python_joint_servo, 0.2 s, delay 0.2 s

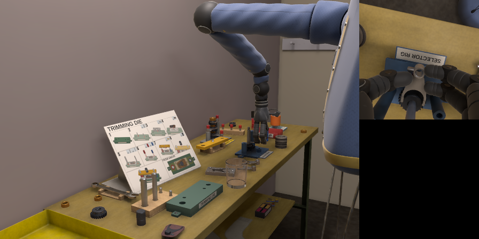R joints 98 9 119 110 57 -1 66, 473 -697 62, -4 -1 -100, 3 100 -1, 17, tips 0 -22 159, 15 17 160, -15 19 160. Torso joints 873. Base. Camera 147 1061 573, 39 -90 -22, -92 -39 -3
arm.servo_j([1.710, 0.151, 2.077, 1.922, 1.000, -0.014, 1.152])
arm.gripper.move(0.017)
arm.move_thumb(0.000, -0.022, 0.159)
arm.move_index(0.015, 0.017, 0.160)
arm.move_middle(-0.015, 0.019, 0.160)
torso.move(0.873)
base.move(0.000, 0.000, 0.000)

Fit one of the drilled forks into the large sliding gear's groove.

arm.servo_j([1.696, 0.152, 2.089, 1.917, 0.993, -0.032, 1.158])
arm.gripper.move(0.002)
arm.move_thumb(0.000, -0.016, 0.157)
arm.move_index(0.015, 0.013, 0.159)
arm.move_middle(-0.015, 0.014, 0.158)
